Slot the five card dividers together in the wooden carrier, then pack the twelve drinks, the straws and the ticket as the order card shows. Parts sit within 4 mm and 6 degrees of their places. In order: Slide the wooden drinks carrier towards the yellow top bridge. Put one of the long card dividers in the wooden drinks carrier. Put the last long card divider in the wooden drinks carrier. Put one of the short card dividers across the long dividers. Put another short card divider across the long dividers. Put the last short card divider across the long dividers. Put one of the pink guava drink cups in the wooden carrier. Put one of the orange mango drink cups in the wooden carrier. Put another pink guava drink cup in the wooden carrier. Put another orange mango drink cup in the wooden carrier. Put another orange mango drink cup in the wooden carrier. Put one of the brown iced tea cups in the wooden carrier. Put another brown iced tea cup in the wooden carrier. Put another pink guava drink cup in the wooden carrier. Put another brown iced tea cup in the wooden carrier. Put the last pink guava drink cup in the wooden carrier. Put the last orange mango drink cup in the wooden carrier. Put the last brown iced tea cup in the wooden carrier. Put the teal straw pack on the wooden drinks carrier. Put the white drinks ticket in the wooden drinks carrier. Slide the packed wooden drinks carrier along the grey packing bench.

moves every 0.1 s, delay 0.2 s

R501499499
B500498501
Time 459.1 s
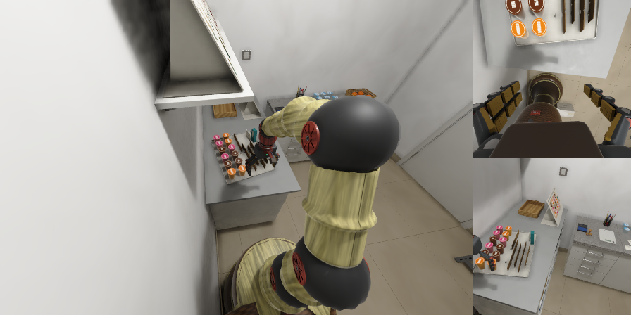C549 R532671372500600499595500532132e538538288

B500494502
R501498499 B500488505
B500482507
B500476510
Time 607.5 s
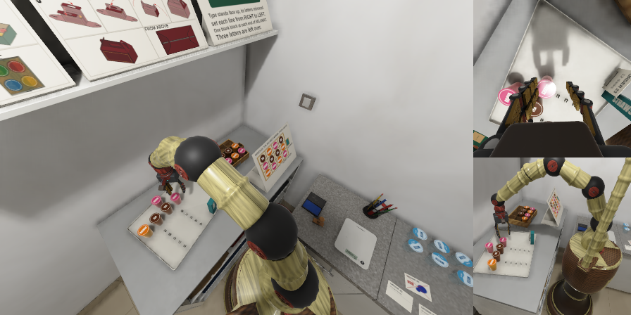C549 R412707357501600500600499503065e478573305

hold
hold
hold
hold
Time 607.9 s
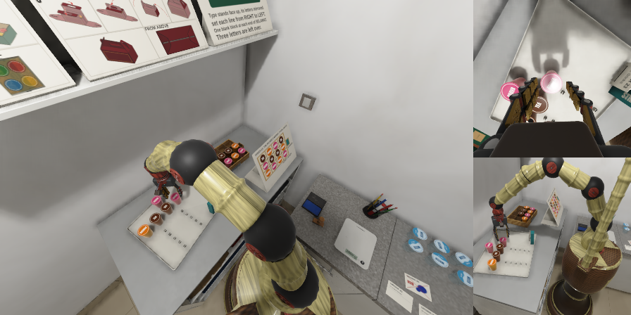C549 R411709355501600500600499503065e477573304

R501505499500500501500
R500512499
R501517499
R500515500
R501509499
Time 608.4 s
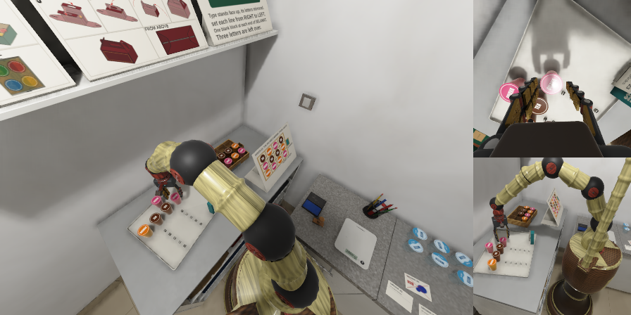C549 R410711355500600500600500503065e476575305

hold
hold
R502498499500500500478
hold
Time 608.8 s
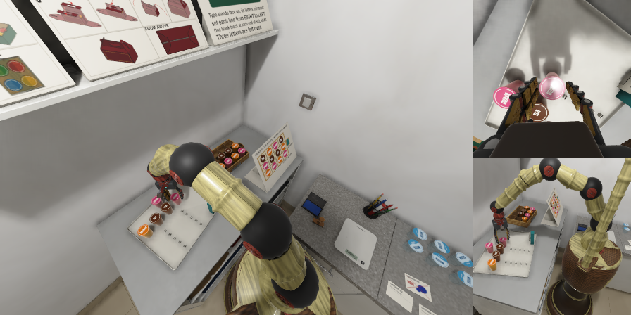C549 R410716355500600500600500503065e475577306

hold
hold
hold
hold
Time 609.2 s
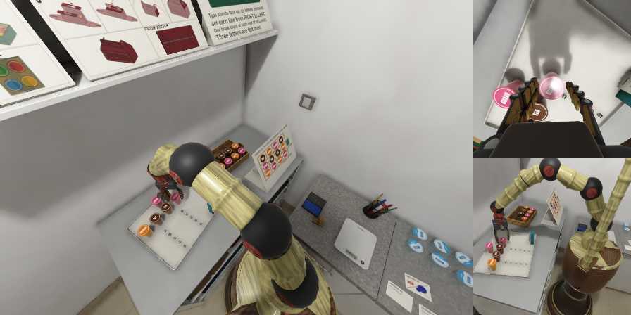C549 R410716355500600500600500503061e475578306

hold
hold
hold
hold
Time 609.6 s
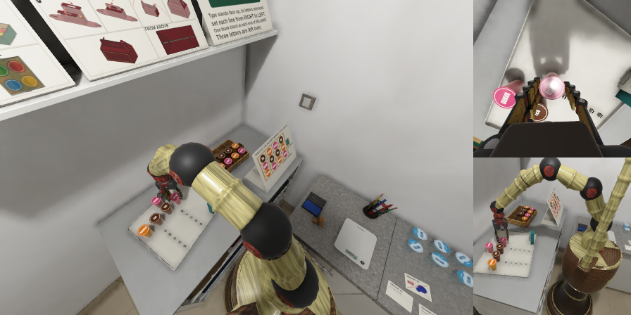C549 R410716355500600500600500503052e475578306

hold
hold
R501490500
R502481500
R507468505
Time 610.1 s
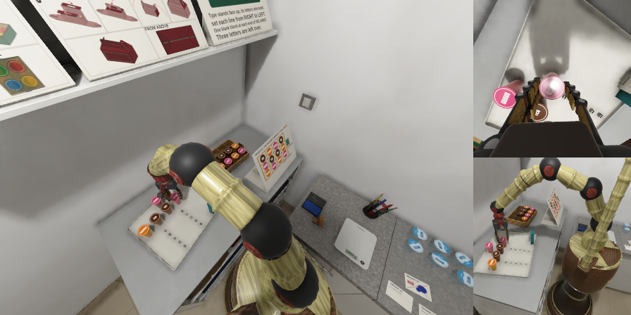C549 R410716355500600500600500503052e475577306

R516462509
R528466519
R538477527
R542487534
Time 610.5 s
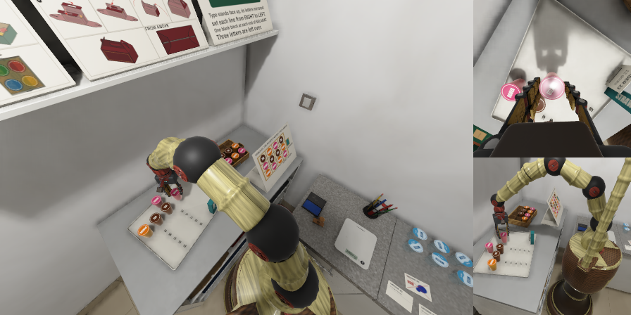C549 R414704358500600500600500503052e480571305

R540490538
R537491541
R535491542
R533492544
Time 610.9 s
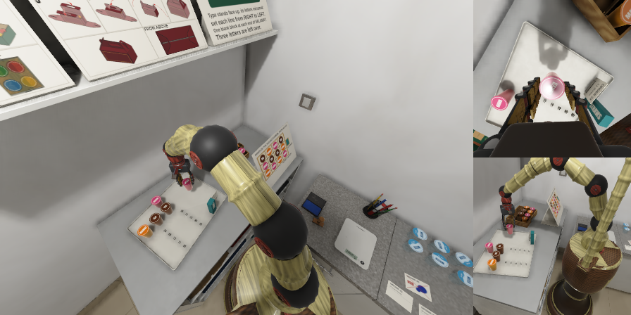C549 R430699372499600499600501503052e488567309

R531491545
R530492546500500499500
R529492547
R529492547
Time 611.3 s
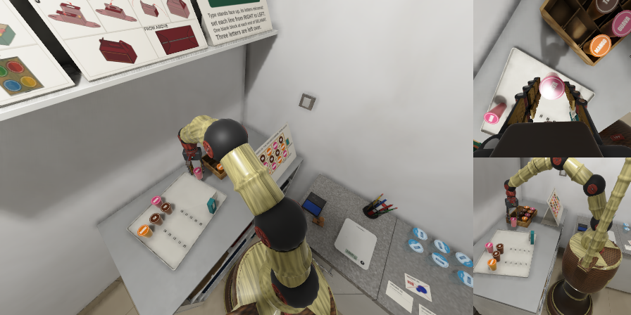C549 R443696390500600499600500503052e495569318

R529493546
R528494544
R525496540
R519499530
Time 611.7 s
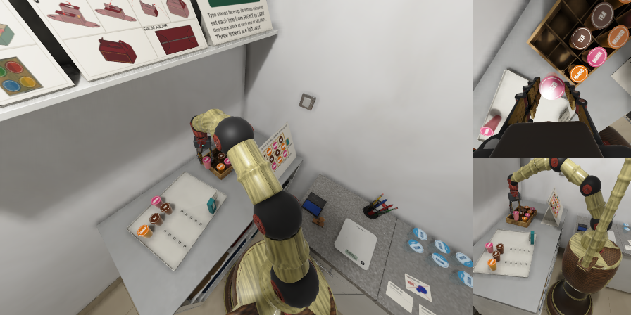C549 R454694410500600498600500503052e499574328

R512503518
R506502507
hold
R501497499
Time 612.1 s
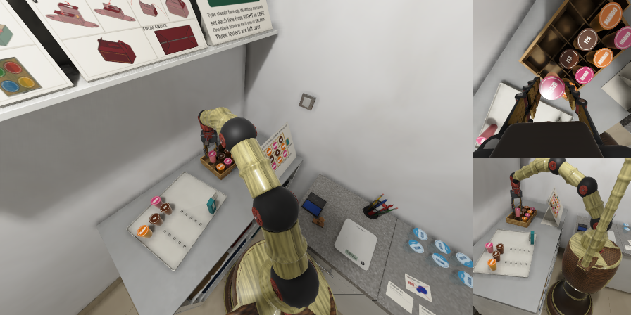C549 R460695421500600498600500503052e502580334

hold
R501500500
R502506500
R502513499
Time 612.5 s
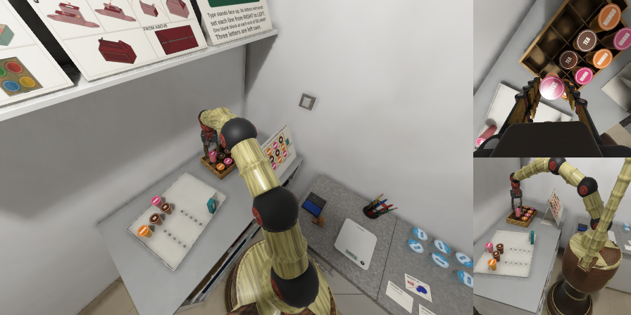C549 R460695421501600499600499503052e502580335

R502521498
R501526498
R501530499
R501530499
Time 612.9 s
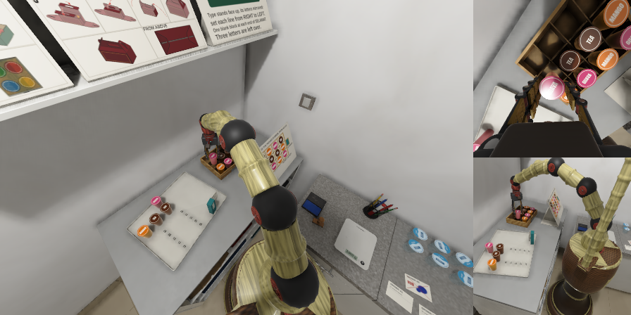C549 R460702421501600499600499503052e501583337

R501523499
R502515499500500500513
R501505499
hold
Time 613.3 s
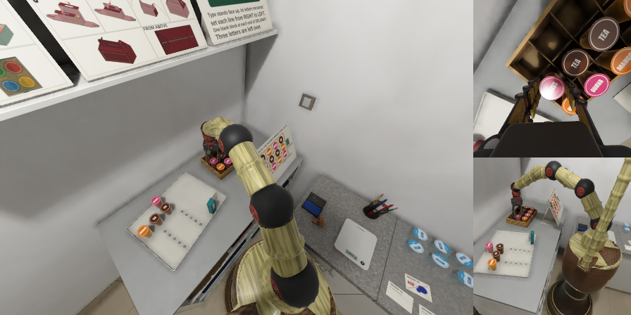C549 R460715421501600498600499503052e500590340

hold
hold
hold
hold
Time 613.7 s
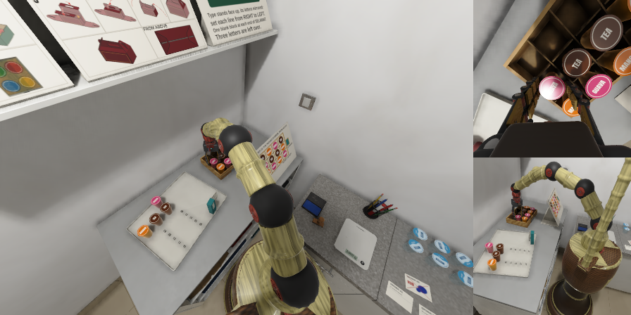C549 R460715421501600499600499503063e500591340

R502498499
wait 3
R501490499
R500481497
R496468492501500500500
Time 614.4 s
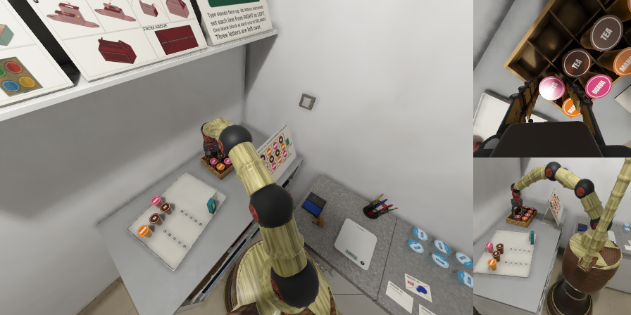C549 R460715421501600498600499503065e500591340

R491461484502500500500
R482465473502500500500
R475476462502500500500
R470490456503500500500
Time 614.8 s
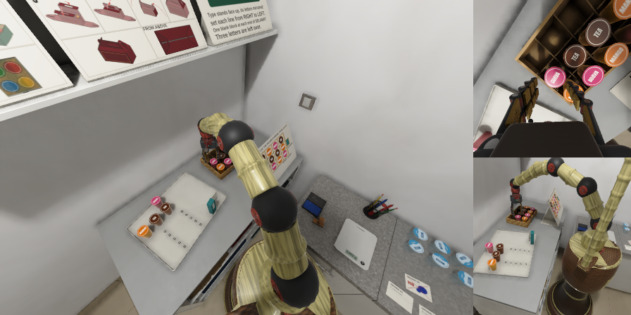C549 R456701415501600501600499503065e499580332

R469497455503500500500
R469501454502500500500
R469501455502500500500
R469501454503500501500
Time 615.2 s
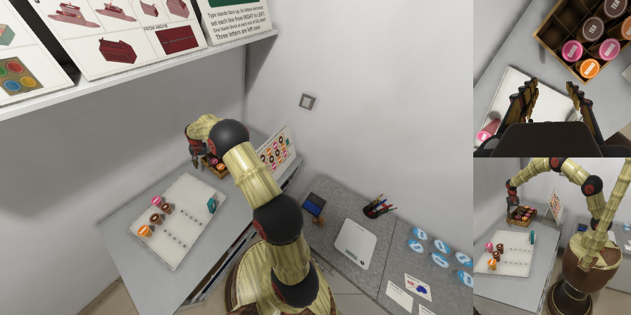C549 R445699400501600505600499502065e496573324

R469501454503500501500
R470501454503500501500
R469501454503500501500
R469502454503500501500
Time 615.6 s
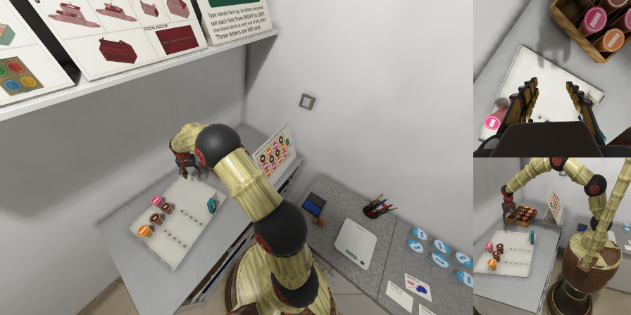C549 R432701381501600510600499502065e490569313

R468501454503500500500
R469501454502500500500
R469502454502499501500
R470502454503499501500
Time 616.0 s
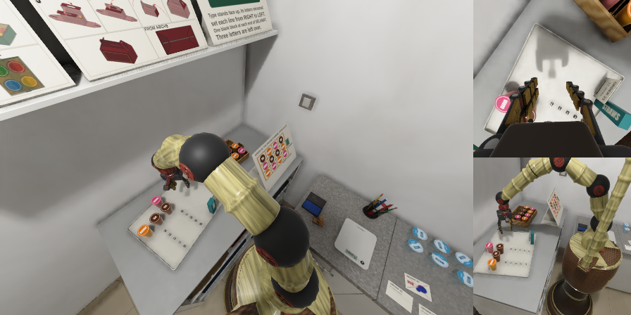C549 R419702362501599515600499502065e484567302

R470501454503500501500
R469501454503500501500
R469503454503500501500
R471504456
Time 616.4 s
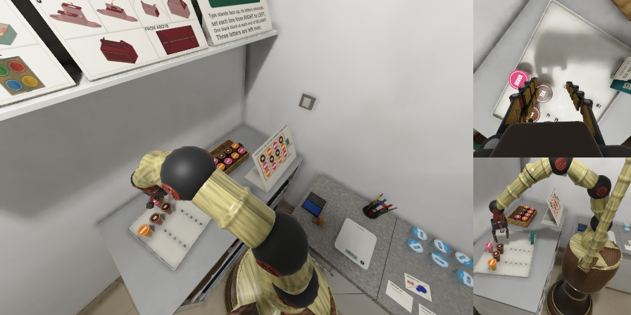C549 R406703344500598519600499502065e478567292

R474505461502500501500
R481506471
R489507481501500500500
R495503492
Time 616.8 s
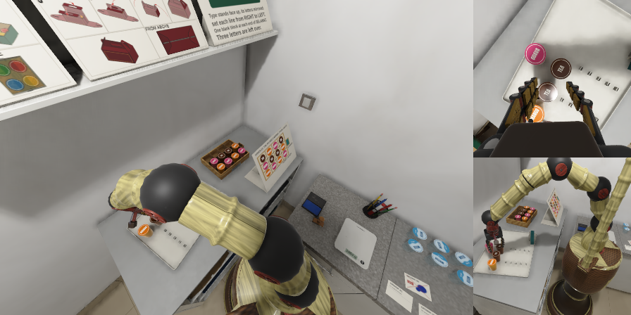C549 R394706327500597523600500502065e471569283

R500500497
hold
hold
hold
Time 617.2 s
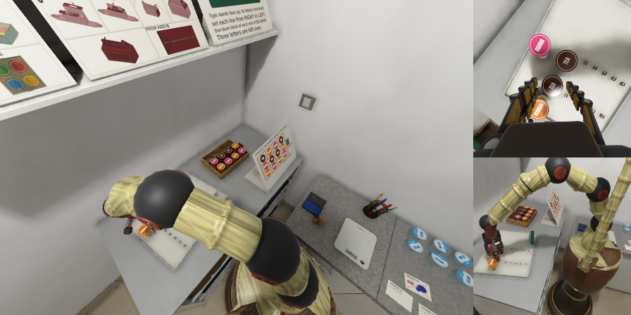C549 R392708324500597524600499502065e469571281

hold
R501503499
R501507499
R502512499
R501512500501499501500
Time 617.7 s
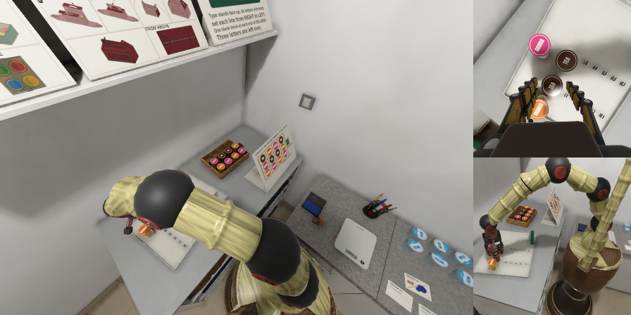C549 R392708324500597524600500502065e469572281

R501512500
R501509499
R501505499
hold
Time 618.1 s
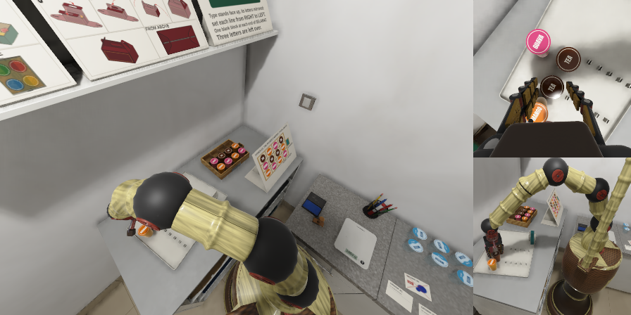C549 R392714324499597524600500503065e467575281

hold
R502498499500500500478
R502498499
hold
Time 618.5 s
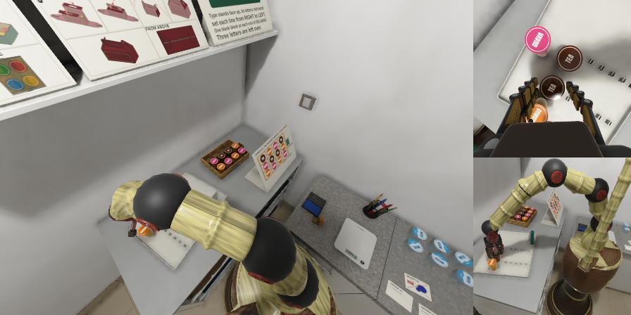C549 R392716324499597524600500503065e466576282

hold
hold
hold
hold
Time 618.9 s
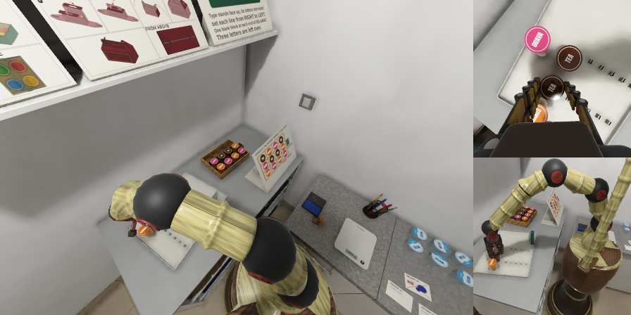C549 R392716324499597524600500503053e466576282

hold
hold
hold
hold
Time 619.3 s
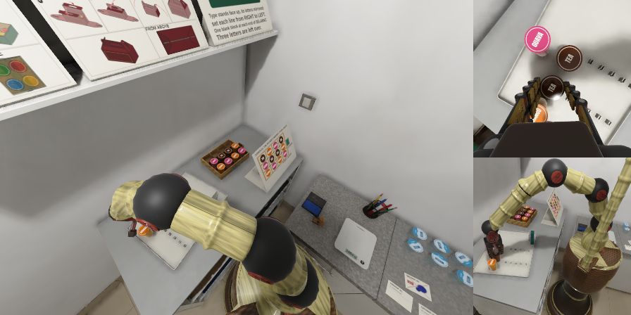C549 R392716324499597524600500503052e466576282

R501489500
R502479500
R502462502
R506452505
R509444512
R515446520
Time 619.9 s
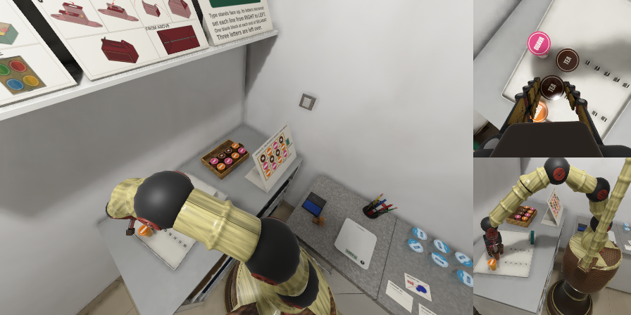C549 R393709324499597524600500503052e469571281

R521454531
R525463539
R529475545
R531484548
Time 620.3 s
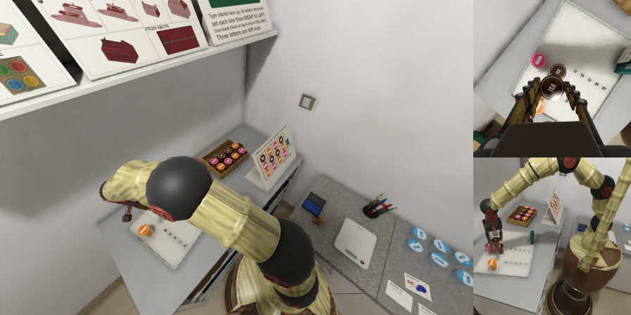C549 R397688332499597524600501503052e479561282

R533491549
R533495549
R533498548
R533499549
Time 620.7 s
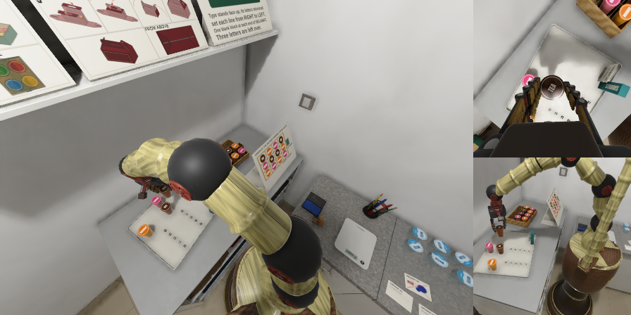C549 R409681352499597523600500503052e487557289

R533499549
R533498549
R533499549
R533499549
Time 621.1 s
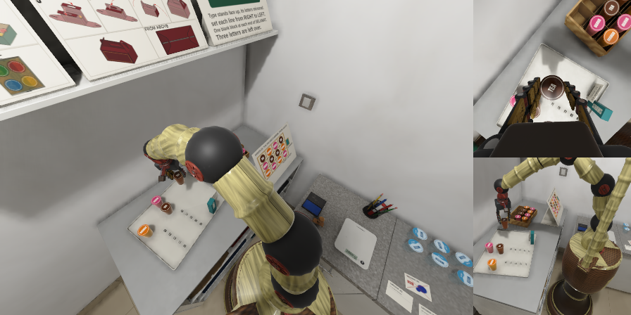C549 R423681374499597523600500503052e493558300

R533499549
R532498549
R532498549
R533499549
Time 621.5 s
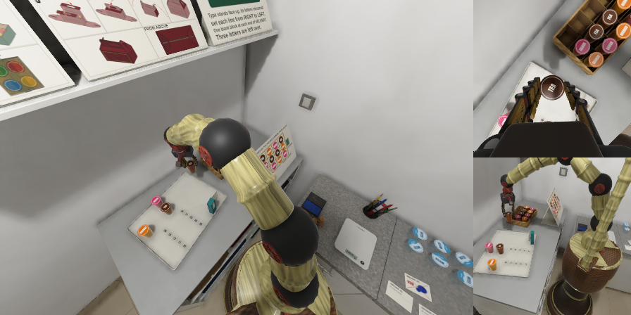C549 R435682392499597523600500503052e496561307

R533499549
R533499549
R533499548
R533498548
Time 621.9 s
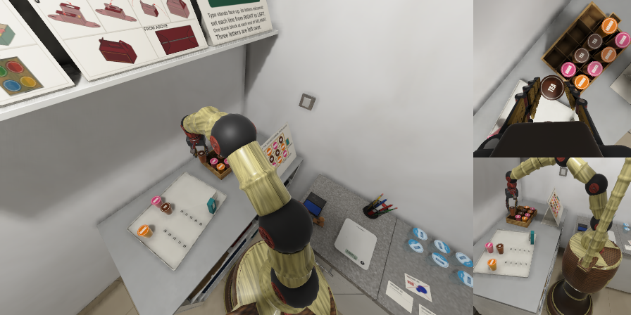C549 R449682415499597523600500503052e501567321

R533498548
R533499549
R533500549
R533501549501501499500
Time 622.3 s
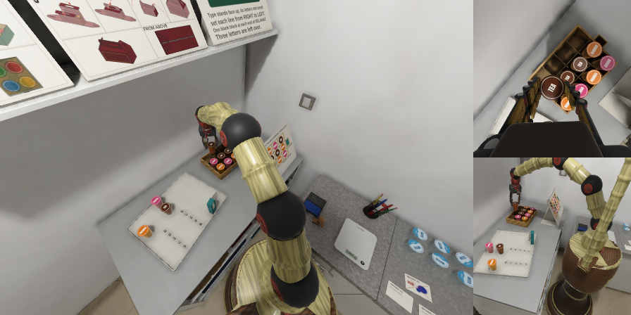C549 R460683433499597523600500503052e504573329

R532503549
R531506547501500500500
R530512544
R527517538
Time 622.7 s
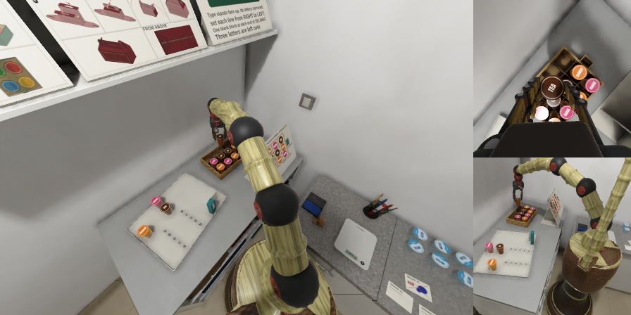C549 R473684454500597523600499502052e508585342

R518520525
R509517512
R503508502
R501501498
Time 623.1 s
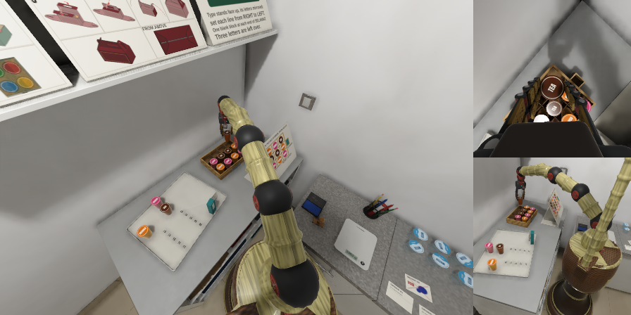C549 R483692469499597522600500503052e512602353

R501498497
hold
R501500498
R501506498
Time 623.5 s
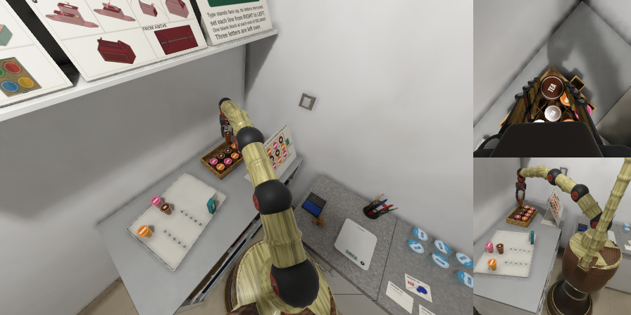C549 R483694471500597524600500503052e512604354

R501513498
R501522497
R501526498
R501531498
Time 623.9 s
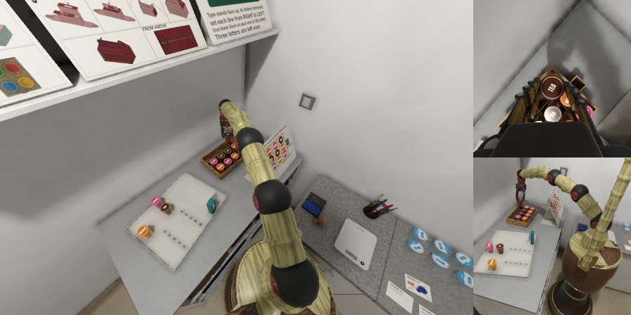C549 R483697470500597523600500503052e512605355

R501531498
R501526498
R501515498501500500513
R501506498
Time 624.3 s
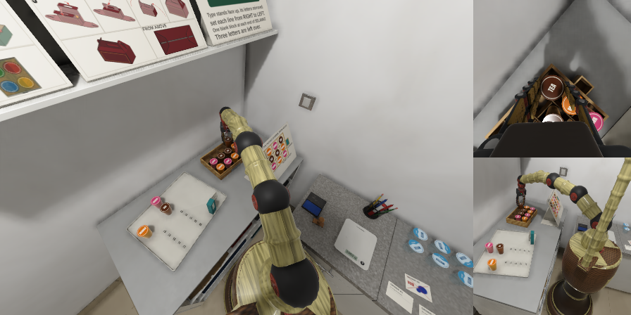C549 R483710470500597523600500503052e512612356

hold
hold
hold
hold
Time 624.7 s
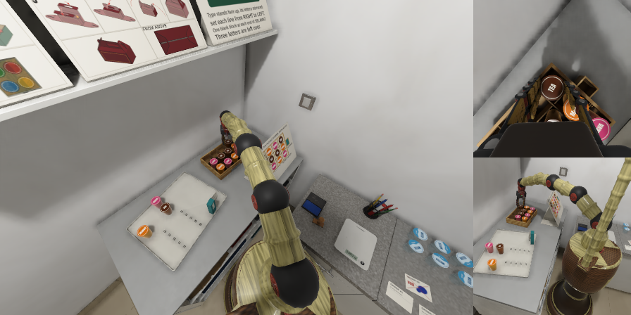C549 R483715471500597524600500503052e511614357

hold
hold
hold
hold
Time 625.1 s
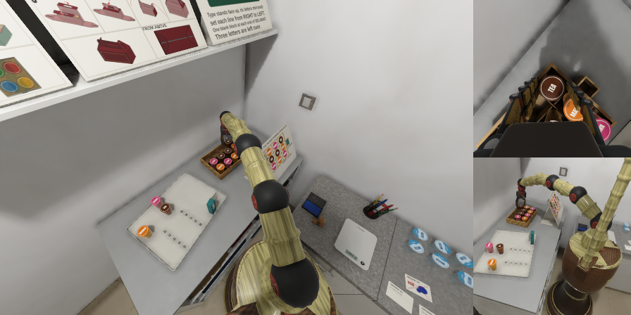C549 R483715470500597524600500503065e511614356

hold
R501490497
R499481495
R492470488500500500500
R485466479499500500500
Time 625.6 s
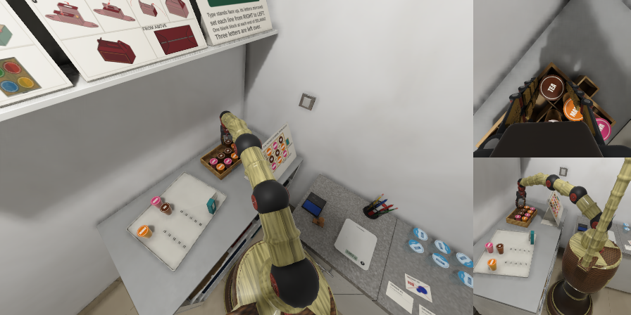C549 R483713470500597524600500503065e512611355

R476469468
R470477461498500500500
R466487457
R465492457498500500500
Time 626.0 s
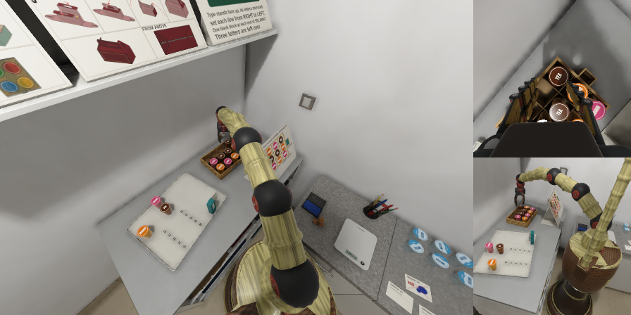C549 R477703463500597524600500503065e509600350

R465498456498500500500
R466499456497500500500
R466501456
R466501456498500500500
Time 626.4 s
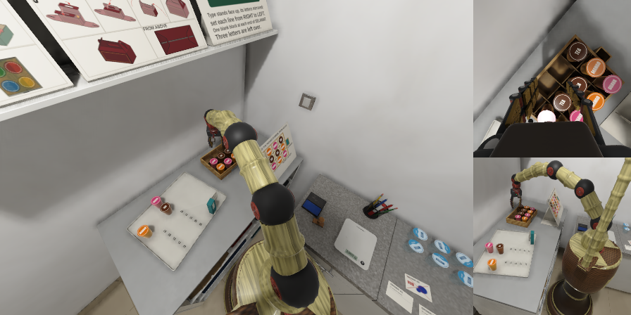C549 R461699443500598522600499503065e501587339

R466501456498500500500
R466501456498500501500
R466501457498500501500
R466501456497500500500
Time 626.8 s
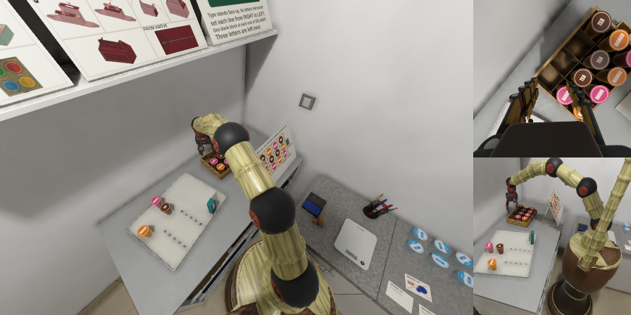C549 R447700426500598520600499503065e494581330

R466501456
R465500457498500501500
R466501456498500501500
R466501456
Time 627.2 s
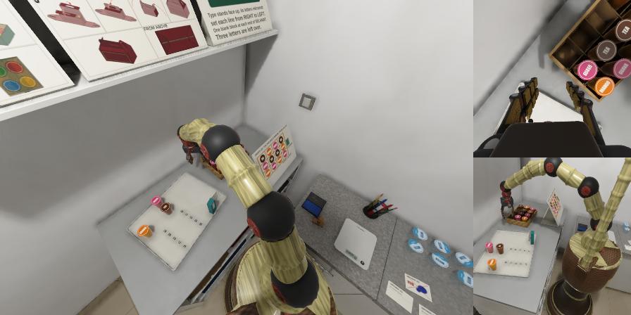C549 R432702408500598518600499503065e488578322

R466501456498500500500
R466501456
R465501457498500501500
R466501456497500501500
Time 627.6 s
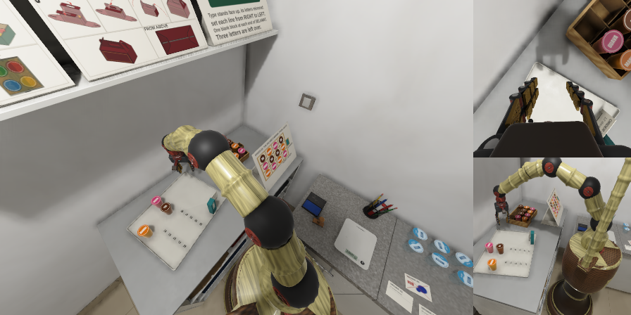C549 R420703392500599516600499503065e482577316

R466501456
R466501457
R466501457498500501500
R466502457
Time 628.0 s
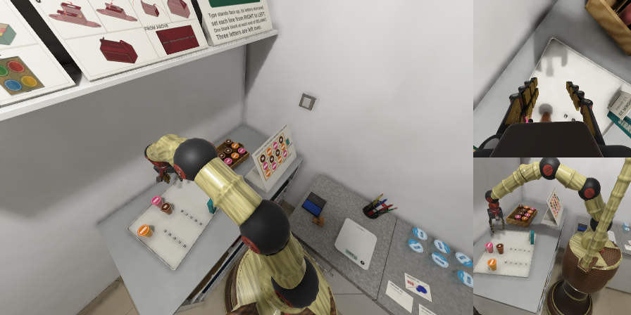C549 R406704375500599513600499502065e475578309

R468503459498500500500
R471505462498499500500
R479506472
R488506482499500501500
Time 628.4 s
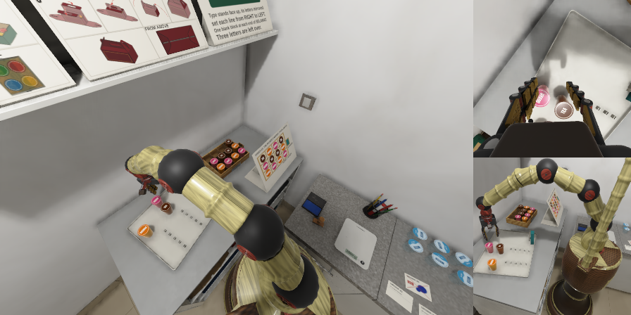C549 R390706356501599511600499502065e466581300

R496502492
R500500497
hold
hold
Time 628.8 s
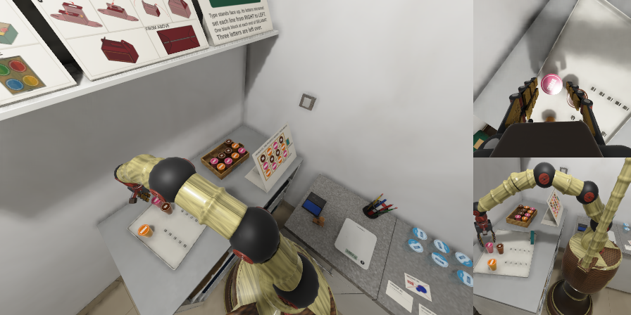C549 R385708349500599510600500503065e464582298

R501502499
R501507499
R501511499
R500512500
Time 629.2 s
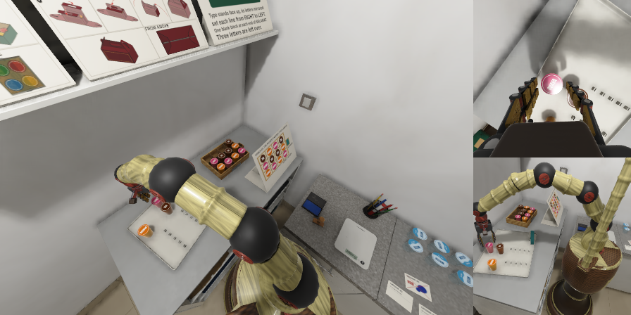C549 R385709349500599510600500503065e464583298

R501511499
R502510499
R502505499
hold
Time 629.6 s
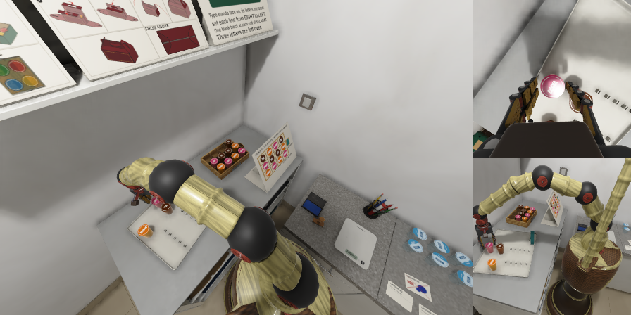C549 R385715349500599510600500503065e462587299

hold
R501497499500500500478
R501498499
hold
